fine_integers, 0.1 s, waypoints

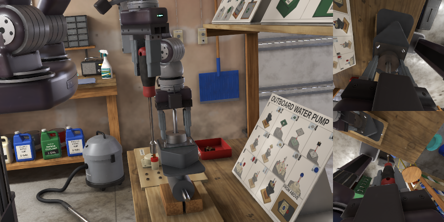R 331 -306 432, -1 0 -100, 58 -82 -1, 32. L 410 -96 228, 1 0 -100, -100 -1 -1, 56. Base. Camera 267 -1110 533, 12 97 -23, 99 -14 -7
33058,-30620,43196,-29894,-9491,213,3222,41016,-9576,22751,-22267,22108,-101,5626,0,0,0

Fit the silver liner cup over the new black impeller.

33048,-30622,43229,-29839,-9691,293,2269,40997,-9574,22315,-22239,22123,-58,4633,85,-45,8
